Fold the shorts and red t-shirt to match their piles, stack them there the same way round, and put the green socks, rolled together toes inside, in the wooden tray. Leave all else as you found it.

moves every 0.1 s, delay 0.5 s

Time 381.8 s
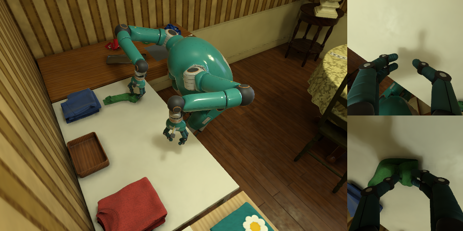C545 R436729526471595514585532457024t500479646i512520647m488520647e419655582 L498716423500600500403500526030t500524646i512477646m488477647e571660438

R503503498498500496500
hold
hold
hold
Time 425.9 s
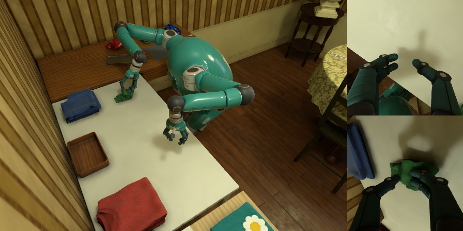C545 R419728537451583475574555538018t500482646i512517647m488516647e411664615 L498716423500600500403500526030t500524646i512477646m488477647e571660439

R499501499507500487500t500502500i500499500m500499500
R498500499508500485500t500503499i500498500m500497500e501496500
R497500498508500484500t500504498i500496499m500496499
R497500498508500484500t500504498i500496499m500496499
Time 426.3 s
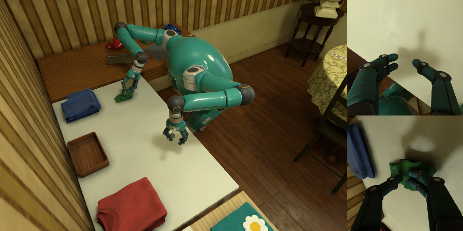C545 R420729537452584476575554539006t500488646i512511647m488510647e411664615 L498716423500600500403500526030t500524646i512477646m488477647e571660439

R497501498508500484500t500501500i500498500m500499500
R497501498509500484500t500499501i500501500
R497501499509500483500t500498501m500501500
R497501499508500484500i500501501m500501501
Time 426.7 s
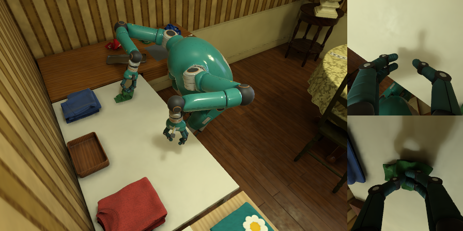C545 R420729537470594485584534543000t500493644i512508646m488507646e411663615 L498716423500600500403500526030t500524646i512477646m488477647e571660439

R497501498508500484500t500498501i500501501
R497501498509500484500i500501501m500501501e499506482
R498501499508500485500
R499500500505500491500
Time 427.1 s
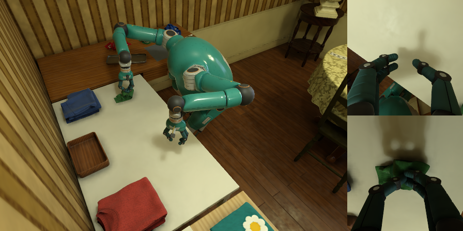C545 R419730537495600498589506546000t500494644i512506645m488505645e411666611 L498716423500600500403500526030t500524646i512477646m488477647e571660439

hold
R500500500
Rt500499501
R500500500501500499500i500501500m500501500
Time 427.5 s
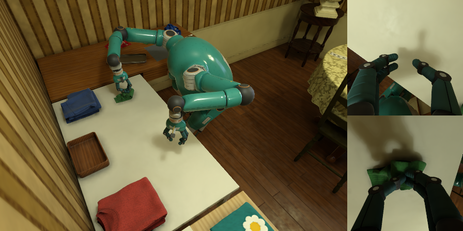C545 R419730536519598510587478545000t500493644i512507646m488507646e410670605 L498716423500600500403500526030t500524646i512477646m488477647e571660439

R501500500503500494500t500492501i500508501m500508501
R501500500506500489500t500480501i500519501m500520501
R501500499507500486500t500473500i500525500m500525500
R501499499507500486500t500476500i500522500m500522500
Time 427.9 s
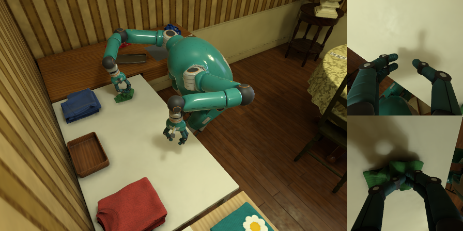C545 R419730537524596513585472544000t500493645i512507646m488507646e410670604 L498716423500600500403500526030t500524646i512477646m488477647e571660439

R501499500505500490500t500482499
R501499501503500495500t500488499m500507500
R502499501502501498500t500492499
R502499501501502499500
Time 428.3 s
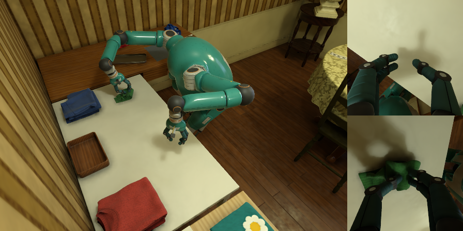C545 R419730537538591519580457542029t500476646i512523647m488522647e410674599 L498716423500600500403500526030t500524646i512477646m488477647e571660439

R503499502499502501500t500498500
R504499502498502504500t500501500
R504499502498502505500e499492509
R504499501497503506500t500503500e499491510
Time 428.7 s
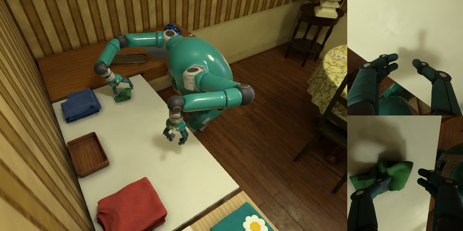C545 R420729537547585524576447539060t500458645i512536647m488535647e411676595 L498716423500600500403500526030t500524646i512477646m488477647e571660439

R504500501496503508500e499492513
R505500502495502510500t500504501e499492515
R506501503495502511500e499489515
R506502502495503512500
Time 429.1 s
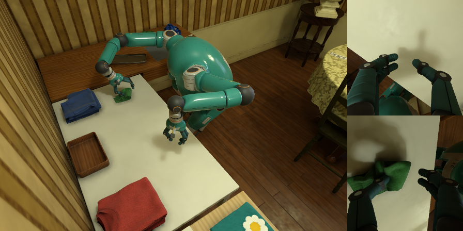C545 R422729538544587521579451537061t500458645i512536647m488536647e410674599 L498716423500600500403500526030t500524646i512477646m488477647e571660439

R506502502494503513500
R506502502494502514500t500501500
R506504502494502514500
R506505502494502515500
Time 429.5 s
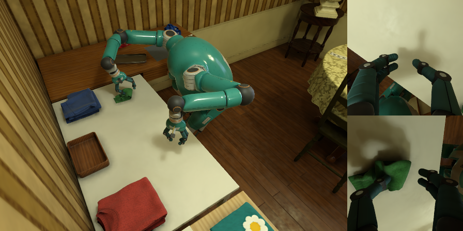C545 R423729538531594513586466537057t500461645i512536647m488536647e410670605 L498716423500600500403500526030t500524646i512477646m488477647e571661439

R504505502495501515500
R503505501495500515500
R502506501494500515500
R502506501494500514500e501494501
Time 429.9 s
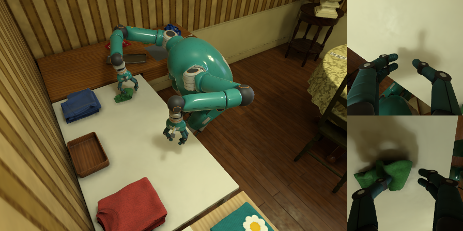C545 R425730539511599504593488536056t500462646i512536647m488536647e411666610 L498716423500600500403500526030t500524646i512477646m488477647e571661439

R501505501495500513500e501493499
R501504500496500512500
R501503500498500507500
R500501500499500502500
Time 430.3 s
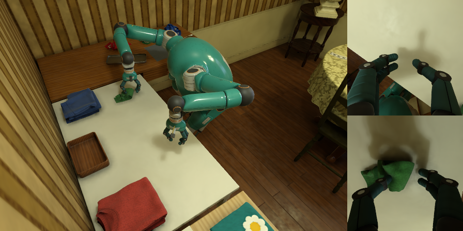C545 R426733539488599496593513535056t500463646i512536647m488536647e411664612 L498716423500600500403500526030t500524646i512477646m488477647e571661439

hold
hold
hold
hold
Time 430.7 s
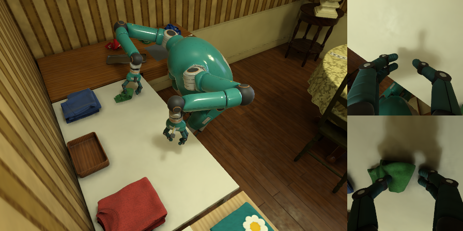C545 R426734539472595490589530533056t500463646i512536647m488536647e412662611 L498716423500600500403500526030t500524646i512477646m488477647e571660439

hold
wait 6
Rt500501500
hold
Rm500501500
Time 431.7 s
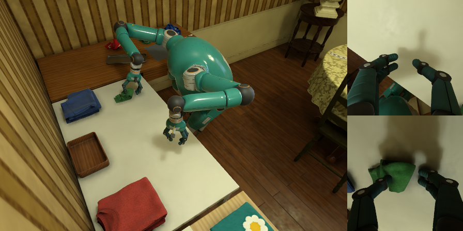C545 R426734539472595490589530533056t500463646i512536647m488536647e412662611 L498716423500600500403500526030t500524646i512477646m488477647e571660439

Rt500501500i500499500m500500499
R499501500500500501500t500505500i500495500m500495500
R498501499499500503500
R498501499499500504500t500505500i500495500
R497501499499500503500t500505500i500495500m500495500
R497501499498500503500t500505500i500495500m500495500
R497502499498500503500t500505500i500495500m500495500
R497501499499500504500t500506500i500495500m500495500
R497501499499500504500t500506500i500495500m500495500
R497501499498500505500t500506500i500495500m500495500
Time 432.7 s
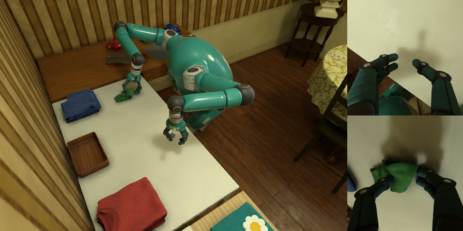C545 R425734538468594489588534533045t500468646i512530647m488530647e412662610 L498716423500600500403500526030t500524646i512477646m488477647e571660439

R498501499498500505500t500506500i500495500m500495500
R498501499498500506500t500506500i500495500m500495500
R497502499498500506500t500506500i500495500m500495500
R497502499498500506500t500506499i500495500m500495500
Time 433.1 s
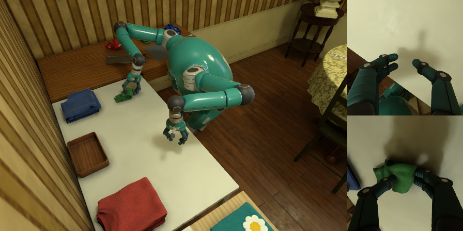C545 R424734538463592486586539532033t500475646i512524647m488524647e412662610 L498716423500600500403500526030t500524646i512477646m488477647e571660439

R497502499497500506500t500507499i500495500m500495500
R498502499497500506500t500507499i500495500m500495500
R498502499498500505500i500495500m500495500
R497502499t500504500i500495500m500495500
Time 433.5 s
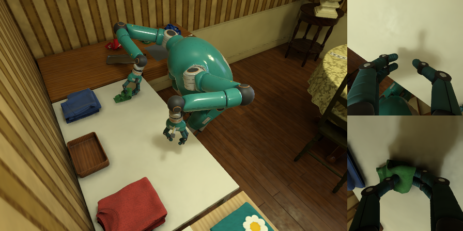C545 R423735537455588484582548531022t500480646i512519647m488519647e411662609 L498716423500600500403500526030t500524646i512477646m488477647e571660439

R497502500t500501499i500494500m500494500
Ri500494500m500494500
Ri500494499m500493499
Ri500493499m500493499
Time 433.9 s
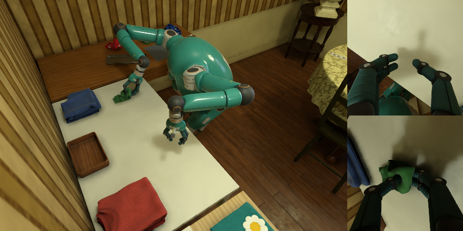C545 R422735537448583480578556529014t500484646i512515647m488515647e411663607 L498716423500600500403500526030t500524646i512477646m488477647e571660439

Rt500503499i500493499m500493499
Ri500493499m500493499
Ri500493499m500492499
Rt500504499i500493499m500492499
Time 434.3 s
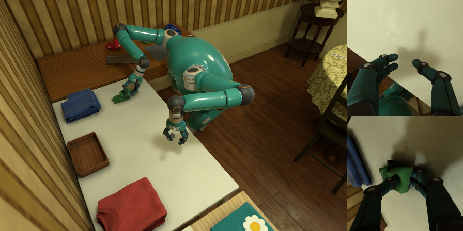C545 R421735537448583480578556529013t500481647i512511647m488511648e411664607 L498716423500600500403500526030t500524646i512477646m488477647e571660439

Rt500505498i500497499m500496498
Rt500518493i500488494m500487493
Rt500530486i500480489m500479488
Rt500536481i500476486m500475485
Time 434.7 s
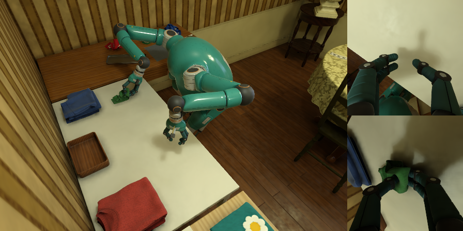C545 R421735537448583480578556529011t500479647i512507648m488507648e411664607 L498716423500600500403500526030t500524646i512477646m488477647e571660439

hold
hold
Rt500533482
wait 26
Rm500476486
Rt500529486i500480490m500479489
Rt500526488i500482491m500481491
R499498499501500498500t500524489i500484492m500483491
R498494498502500496500t500522490i500485492m500484492
R497491498503502493500t500521491i500486493
R496490498503504490500m500485492
R494487497503505488500t500520492i500487494m500485493
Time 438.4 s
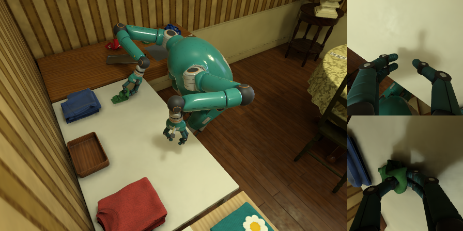C545 R421735537448583480578556529006t500481646i512504647m488505647e411664607 L498716423500600500403500526030t500524646i512477646m488477647e571660439

R494484496503505488500
R494482496503505489500m500486493
R493483496503504490500t500519492e503491500
R493483496503504491500
